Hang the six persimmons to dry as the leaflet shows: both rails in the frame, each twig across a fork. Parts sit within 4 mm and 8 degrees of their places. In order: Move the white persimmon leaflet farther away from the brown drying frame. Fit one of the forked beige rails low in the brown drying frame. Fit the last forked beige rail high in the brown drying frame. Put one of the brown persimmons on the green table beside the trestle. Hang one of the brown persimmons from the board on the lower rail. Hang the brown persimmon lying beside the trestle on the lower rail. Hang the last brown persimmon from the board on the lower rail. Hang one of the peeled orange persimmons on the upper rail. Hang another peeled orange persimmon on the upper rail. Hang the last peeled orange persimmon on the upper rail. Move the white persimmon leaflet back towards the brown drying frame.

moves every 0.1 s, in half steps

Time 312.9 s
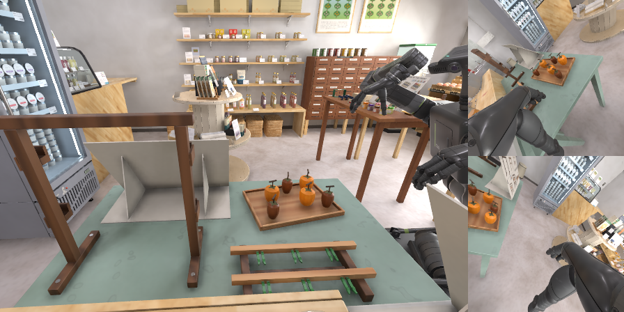C525 R641554478500600500407500536096t515488623i521606624m504606625r487607622l472604602e677533543 L631573365500600500593500464096t515512623i521394624m504394625r487393622l472396602e681590327

R503498502 L502498501
R504492500 L504492500
R504480500e511476497 L504480500e503486499
R507464500501500503500e520454498 L507466500501500503500e504472500
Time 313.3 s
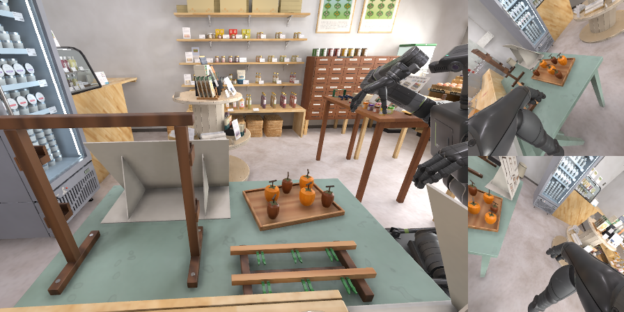C525 R641551478500600500407500536096t515488623i521606624m504606625r487607622l472604602e678531542 L631571365500600500593500464096t515512623i521394624m504394625r487393622l472396602e681589327

R509450501e529440498 L507452500e507460500
R507446500e528440495 L506446501e505452499
R502440501e529436494 L502440501e504442498
R502444501e526440494 L502442501e506444497
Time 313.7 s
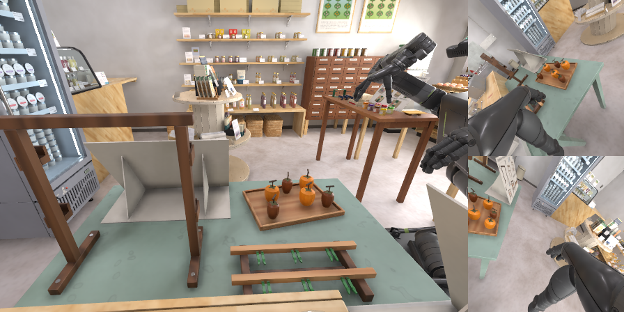C525 R642540478499600501407499536096t515488623i521606624m504606625r487607622l472604602e684518542 L632560365499600501593501464096t515512623i521394624m504394625r487393622l472396602e682579327

R502450501e524442495 L502448501e508448498
R502452501e522446494 L502450501e511450497
R501452503e521446496 L501452503e510452499
R501454503e519448495 L501452503e510452499
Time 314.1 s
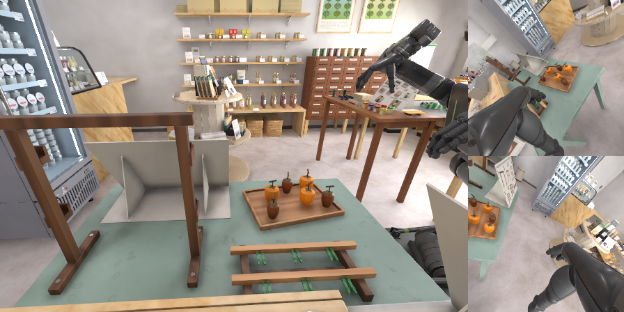C525 R642530478499600501407499536096t515488623i521606624m504606625r487607622l472604602e689507541 L632550365500600500593501464096t515512623i521394624m504394625r487393622l472396602e684568326

R501454503e519446495 L501452503e510452499
R502452501e517446494 L502452501e508452498
R502454501e517450494 L502454501e508454498
R501460503e515456495 L501458503e505458499
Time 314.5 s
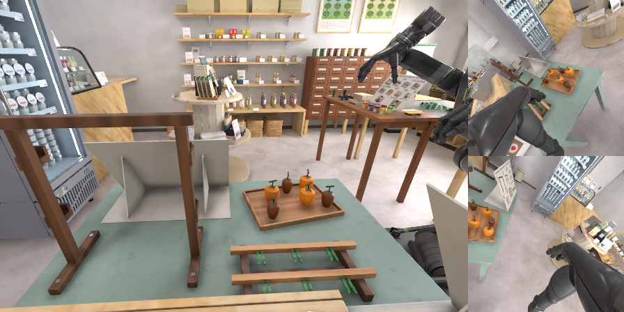C525 R642521478499600501407499536096t515488623i521606624m504606625r487607622l472604602e693496540 L632541365499600500593501464096t515512623i521394624m504394625r487393622l472396602e685558326

R500464504e512458495 L501460503e504460500
R500460504e512456495 L499458502e503458502
R499464502e510456494 L499462502500500500500e505464503
R499474502498500499500e508462498 L501472503e504474505
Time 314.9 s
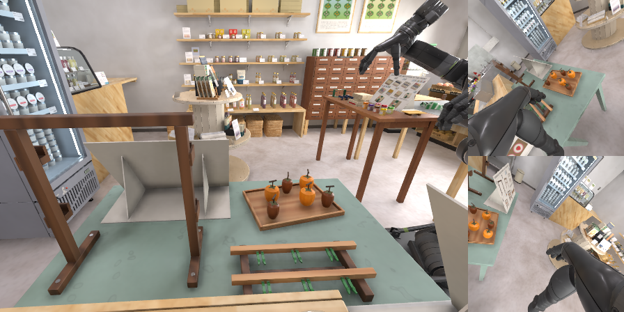C525 R641514478499600500407499536096t515488623i521606624m504606625r487607622l472604602e695487540 L631534365500600500593500464096t515512623i521394624m504394625r487393622l472396602e686549326

R498490503 L500488504e501490505
L500496504498500499500e498500503
hold
hold
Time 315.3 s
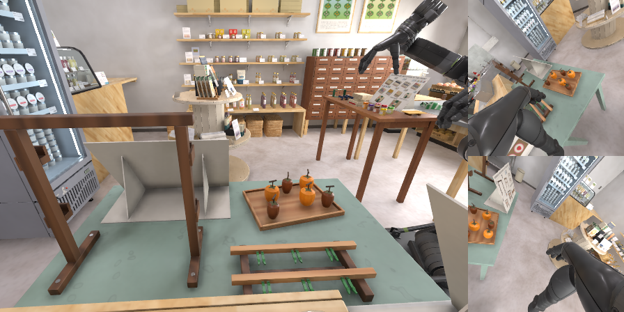C525 R641514478500600500407500536096t515488623i521606624m504606625r487607622l472604602e696485540 L631533365500600500593500464096t515512623i521394624m504394625r487393622l472396602e686548326

L502496501
hold
hold
B502497503
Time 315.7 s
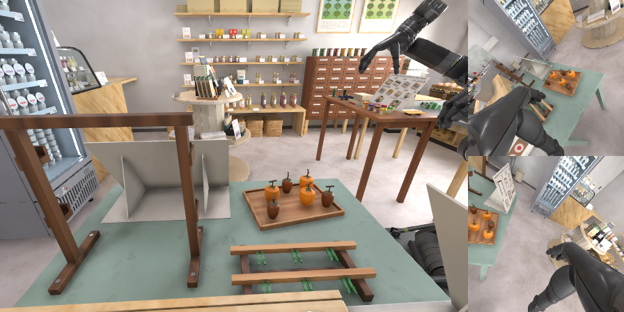C525 R641514478500600500407500536096t515488623i521606624m504606625r487607622l472604602e696485540 L631533365500600500593500464096t515512623i521394624m504394625r487393622l472396602e686548326

B505494508
B509490513
B512487517
B515483522
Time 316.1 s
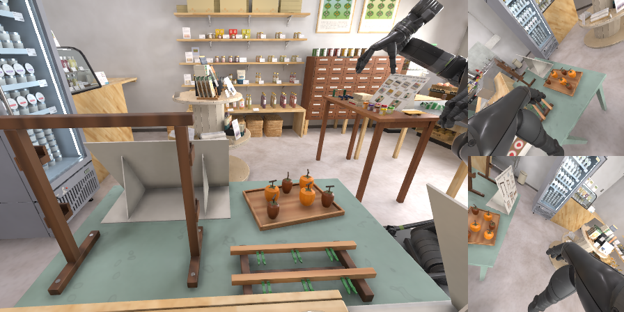C525 R638514480500600500405500532096t515488623i521606624m504606625r487607622l472604602e691485543 L633533366500600500595500468096t515512623i521394624m504394625r487393622l472396602e688547329

B517480527
B521476532
B524473535
B527470540
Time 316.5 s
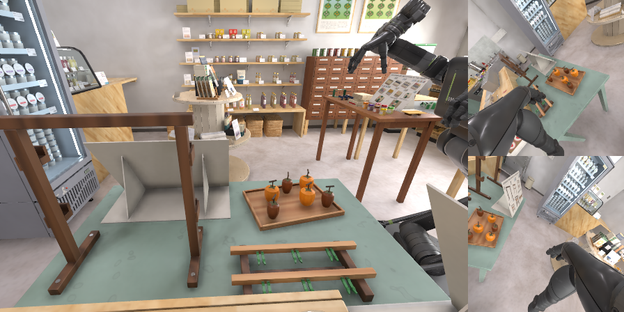C525 R630514482500600500403500523096t515488623i521606624m504606625r487607622l472604602e678485550 L636533368500600500597500477096t515512623i521394624m504394625r487393622l472396602e694547336

B529468543
B532465547
B535462551
B537460555
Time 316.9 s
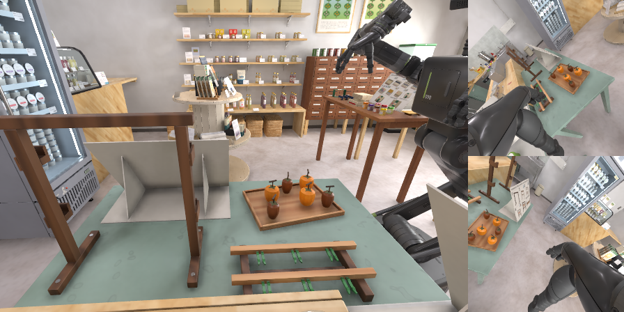C525 R618514484500600500400500509096t515488623i521606624m504606625r487607622l472604602e657485558 L640533373500600500600500491096t515512623i521394624m504394625r487393622l472396602e702548348

L498498503500500500500 B540457559
B543454562
B544453564
B546451567
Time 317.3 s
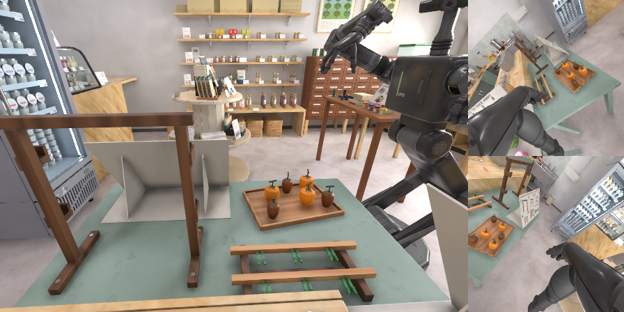C525 R603514485500600500400500491096t515488623i521606624m504606625r487607622l472604602e629485564 L644533379500600500600500509096t515512623i521394624m504394625r487393622l472396602e709548365

B548449570
B550447572
B551446573
B552446574
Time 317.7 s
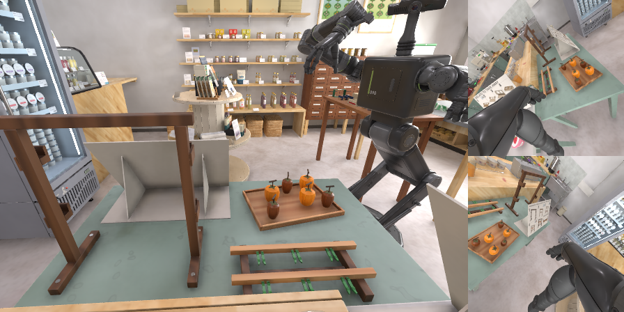C525 R585514482500600500404500470096t515488623i521606624m504606625r487607622l472604602e595485564 L648533387500600500596500530096t515512623i521394624m504394625r487393622l472396602e714548387

B553445576
B554445577
B554444578
B555443578
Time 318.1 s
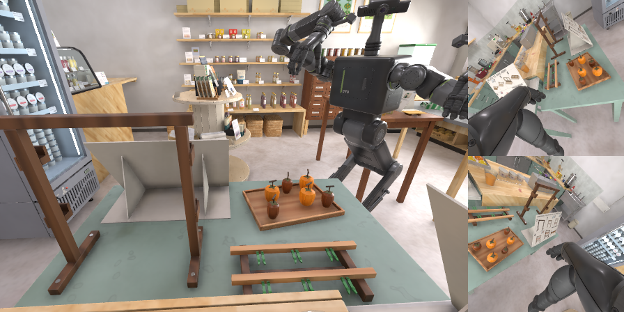C525 R568514474500600500414500450096t515488623i521606624m504606625r487607622l472604602e559485557 L650533395500600500586500550096t515512623i521394624m504394625r487393622l472396602e714548410

B556442580
B554444578
B555443579
B554444577
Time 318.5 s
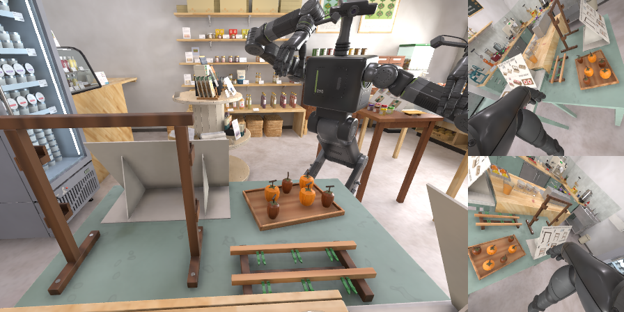C525 R552514463500600500427500432096t515488623i521606624m504606625r487607622l472604602e524485542 L649533405500600500573500568096t515512623i521394624m504394625r487393622l472396602e709548434

B554444576
B553445575
B551446574
B549449571
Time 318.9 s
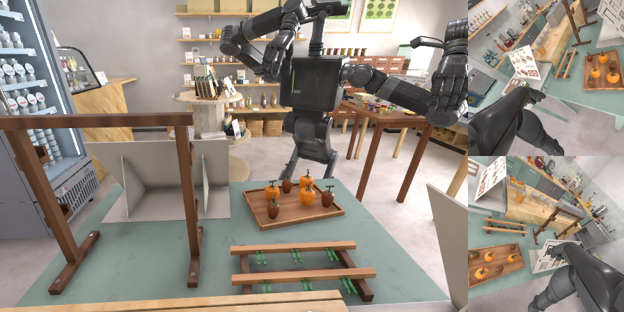C525 R539514449500600500443500418096t515488623i521606624m504606625r487607622l472604602e495485520 L646533413500600500557500582096t515512623i521394624m504394625r487393622l472396602e699548455

B548449570
B547451568
B544453564
B542455561
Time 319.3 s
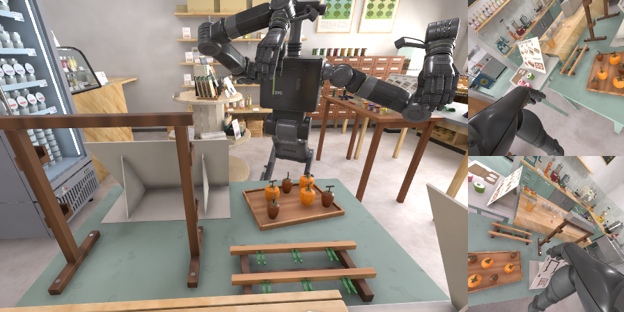C525 R531514435500600500460500408096t515488623i521606624m504606625r487607622l472604602e474485495 L643533420500600500540500592096t515512623i521394624m504394625r487393622l472396602e686548471

B540457558
B538460555
B535462552
B533464549
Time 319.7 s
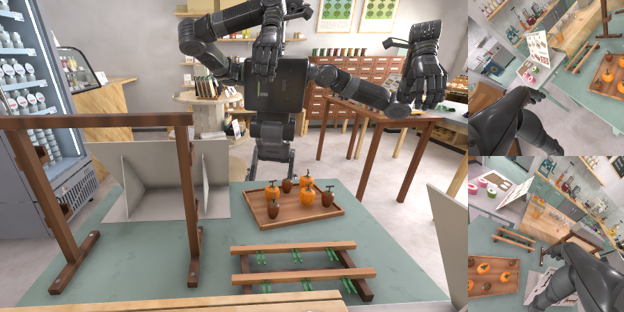C525 R527514422500600500475500403096t515488623i521606624m504606625r487607622l472604602e460485472 L640533425500600500525500597096t515512623i521394624m504394625r487393622l472396602e674548483

B529467544
B527470539
B524473535
B521477531
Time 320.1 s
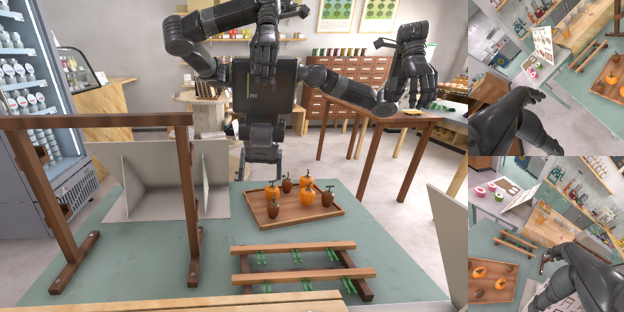C525 R524514413500600500486500401096t515488623i521606624m504606625r487607622l472604602e453485454 L636533428500600500514500599096t515512623i521394624m504394625r487393622l472396602e663548490

B518480527
B514483522
B511486518
B508490513
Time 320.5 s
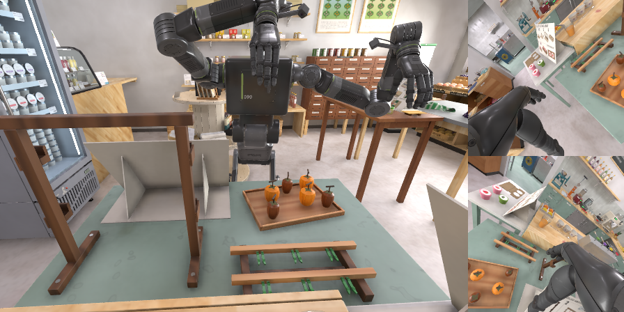C525 R524514407500600500492500400096t515488623i521606624m504606625r487607622l472604602e449485444 L635533430500600500508500600096t515512623i521394624m504394625r487393622l472396602e657548494

B506494508
hold
hold
hold
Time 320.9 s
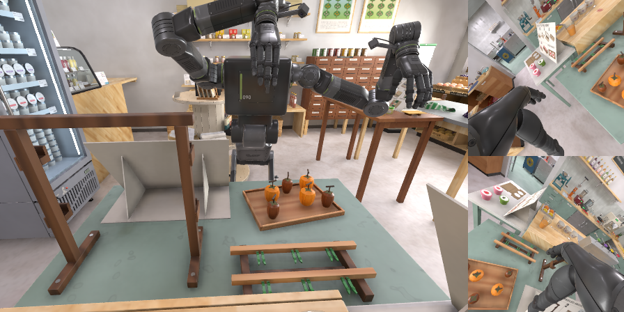C525 R524514406500600500493500400096t515488623i521606624m504606625r487607622l472604602e449485441 L635533430500600500507500600096t515512623i521394624m504394625r487393622l472396602e656548494

hold
hold
hold
hold
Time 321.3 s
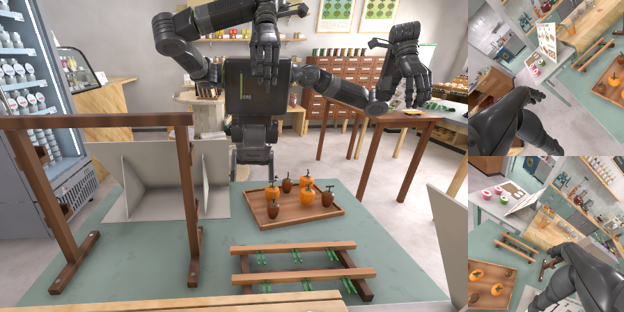C525 R523514407500600500493500400096t515488623i521606624m504606625r487607622l472604602e448485441 L634533430500600500507500600096t515512623i521394624m504394625r487393622l472396602e656548494

hold
hold
hold
Li501500500r500508501l500501501
Li502500500m501500500r500538496l502520507
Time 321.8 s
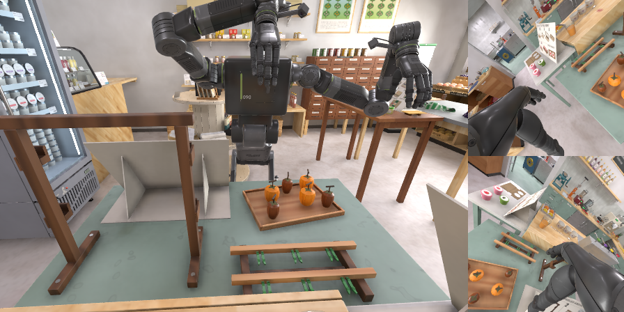C525 R524514407500600500493500400096t515488623i521606624m504606625r487607622l472604602e448485441 L635533431500600500507500600096t515512623i522395624m504394625r487399622l472397603e656548494

Li502500500m502500500r502563471l505552498
Lr502553450l507562471
Lr502525452l505540452
Lr501504474l502513464
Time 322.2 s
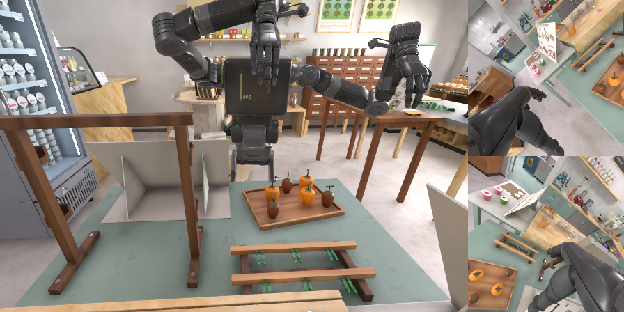C525 R524514407500600500493500400096t515488623i521606624m504606625r487607622l472604602e448485441 L635533431500600500507500600096t515512623i523394624m506394625r489460571l479462569e656548494

Ll500500483
Lr500500498
R479504497502500497500t500505501i500495501m500494500r500495500l500496502 L483506493t500495501i500509501m500506500r500500498l500499497e501500505
R447516492508500491500t500511501i500489501m500489500r500489500l500492504 L458524476498500503500t500489501i500514501m500511500e500500507
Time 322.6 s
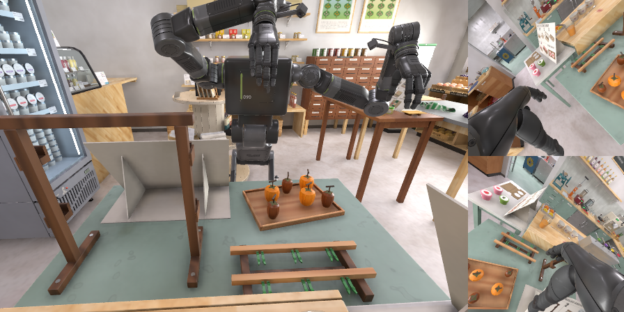C525 R522514406501600501493501400096t515491624i521602625m504603625r488603622l472602604e447485441 L633534429500600500507500600095t515509624i523401625m506397625r490460566l478461560e656548494

R413526487513502485500t500511501i500488501m500488500r500488500 L433540461497500505500t500489501i501514500m500512500
R394534483516502481500t500513500i500488500m500488500r500488500l500495502 L415550451496500507500t500487500i501511500m500512500
R388536481517500480500t500512500i500489500m500488500r500488500l501494503 L411554446496502507500t500488500i500512500m500512500l501500500
R389536480517500480500t500512500i500489500m500488500r500488500l501490503 L412556444496502507500t500488500i500513500m500512500
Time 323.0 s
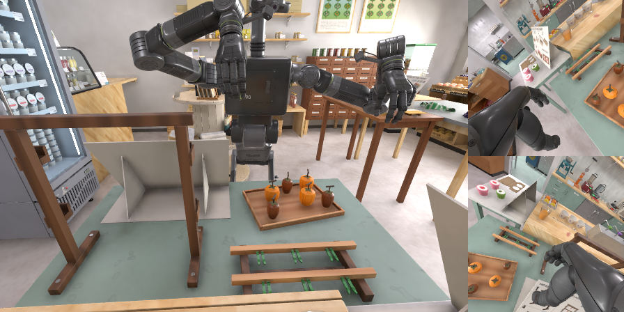C525 R502521403514598512493513401064t515507624i521586626m504587625r488587622l472594607e428496445 L617545419496600498508502600063t515493624i524417625m506413625r490460566l479461560e656546494

R395534481516502481500t500512500i500489500m500488500r500488500l500486502 L419554448494500506500t500487500i500512500m500512500
R407532485515502483500t500511500i500489500m500488500r500488500l500485501 L425548454494500506500t500489500i500505500m500512500
R415528488513500485500t500510500i500489500m500489500r500489500l500488500 L431544460495500509500t500490500i500505500m500505500e502468473
R409530486515500483500t500508500i500494500m500495500r500495500l500495500 L430546457495500509500t500498500m500505500e482524448
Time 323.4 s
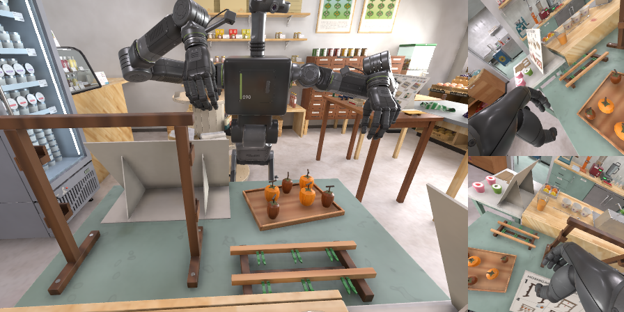C525 R484528400526594522495524403037t515520625i521572626m504572625r488572622l473575609e413506454 L602555410491600496508504600039t515480624i524427625m506425625r490460566l479461560e658537491

R396534484516502481500t500502500i500496500m500497500r500497500l500496500 L421550449495500509500t500497500e459578423
R389538480517502480500t500499500 L409554445493502508500t500497499i500502499m500503499
R385538479517502480500t500505499i500495499m500497499 L408556444494502506500t499500500i500501500m501501500
R388538481517502480500t500501500i500499500m500499500l500499500 L411556446494500506500t500497500i500501500m500502500
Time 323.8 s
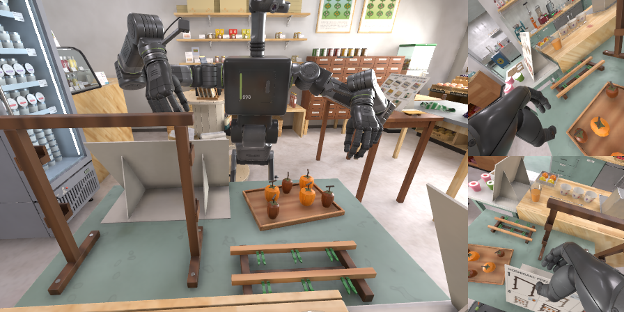C525 R462535396539586532498535407030t515524624i521568625m504570625r488571622l472573609e403515463 L585567399487599493508508599035t515478624i524429625m506428625r490460566l479461560e649553476

R389538484517502480500t500501500i500501500 L413556447496500507500t501491499i499505500m500505499r500500498l500500498
R392538483517500480500 L415554448496500507500t500499500i500499500m500500501r500500501l500500499
R393536484516500481500 L417554447496500507500m500498500r500500501l500500501
R404532486515502483500 L418554443495498504500l500500501
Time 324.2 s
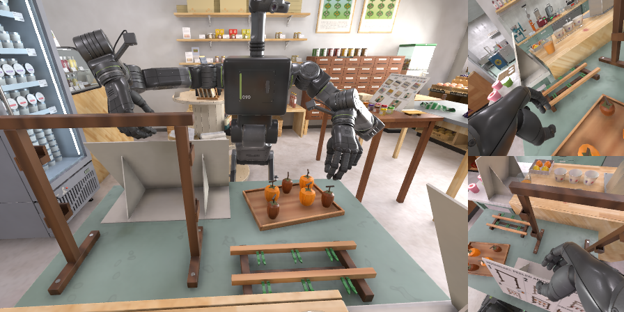C525 R440543392551576541503546411031t515523624i521570625m504570625r488571622l472573609e400520467 L567578387482598491508510599032t515476624i524429625m506429625r490460566l479461560e634566464

R421528489512502486500 L421554438m500499500
R453516493507500492500 L425550431498496499500t500501500
L430548425502494497500
R501498503500500500500 L439542414506490490500
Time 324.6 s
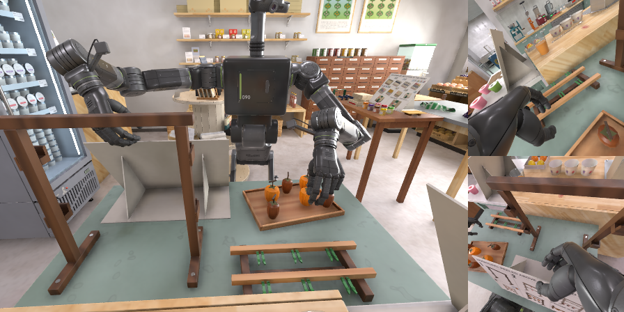C525 R432546391555571544506550413031t515523624i521570625m504570625r488571622l472573609e400522466 L552588372484598492505509599034t515477624i524428625m506428625r490460566l478461560e617572454

R503496502 L450534404509486484500
L467522405512482479500
L485512415513482478500
L499502446507488483500
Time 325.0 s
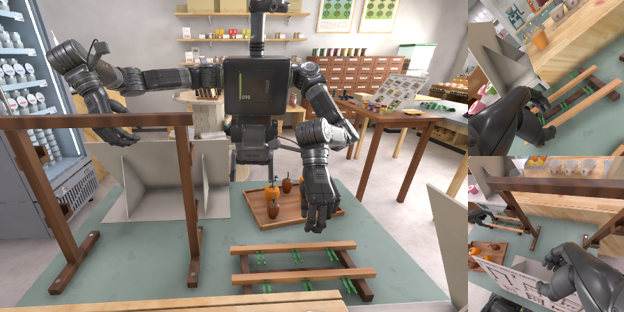C525 R432546391555571544506550414031t515523624i521570625m504570625r488571622l472573609e400522466 L545593355498600500495500600034t515477624i524428625m506428625r490460566l478461560e597566439

L504498477502494492500
hold
hold
hold
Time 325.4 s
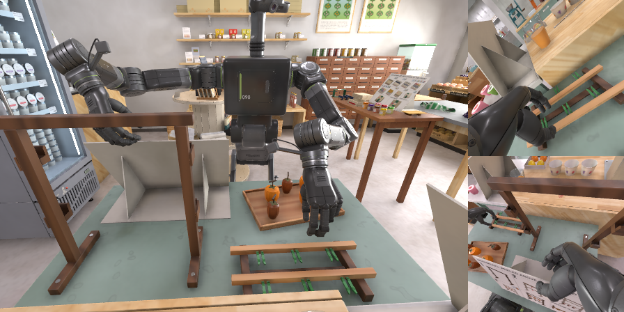C525 R432546391555571544506550413031t515523624i521570625m504570625r488571622l472573609e400522466 L546593353500600500494500600034t515477624i524428625m506428625r490460566l478461560e594564437

hold
hold
R503496502 L505496503
hold
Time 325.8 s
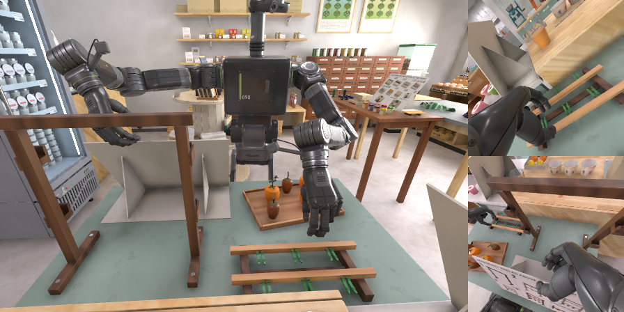C525 R432546391555571544506550414031t515523624i521570625m504570625r488571622l472573609e400522466 L546593353500600500494500600034t515477624i524428625m506428625r490460566l478461560e594564437

hold
hold
R519518516
R533538526
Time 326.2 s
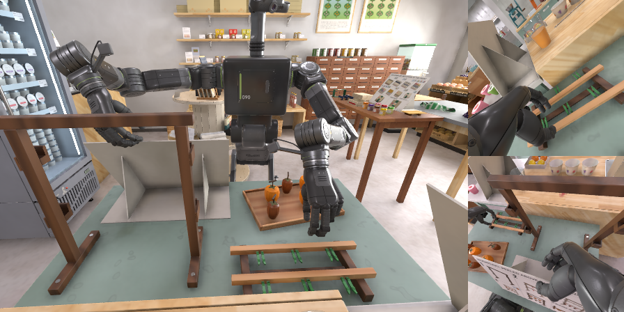C525 R434548393555571544506550414031t515523624i521570625m504570625r488571622l472573609e400522467 L546593353500600500494500600034t515477624i524428625m506428625r490460566l478461560e595564437

R538546531 L501498503
R533538526e485510526
R530534524
R525528521
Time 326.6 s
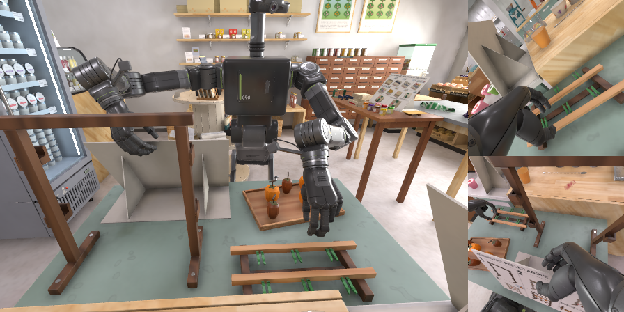C525 R440556398555571544506550413031t515523624i521570625m504570625r488571622l472573609e396525472 L546593353500600500494500600034t515477624i524428625m506428625r490460566l478461560e595564437

R518516513
hold
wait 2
Rt500505500i500495500m500495500r500495500l500495500
hold
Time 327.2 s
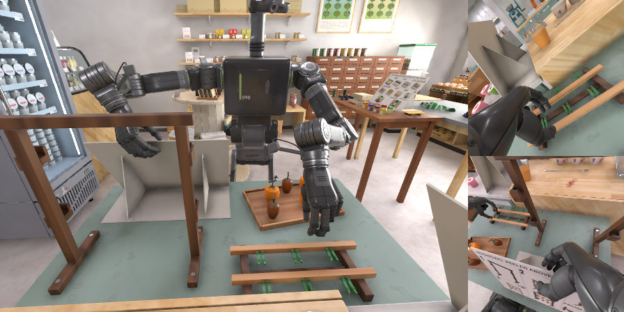C525 R442558398555571544506550414030t515524624i521569625m504569625r488570622l472571609e396526474 L546593353500600500494500600034t515477624i524428625m506428625r490460566l478461560e595564437

Ri500495500m500495500r500495500l500495500
Rt500504500i500494500m500495500r500495500l500495500
Rt500504500i500495500m500495500r500495500l500495500
Rt500504500i500494500m500495500r500495500l500495500
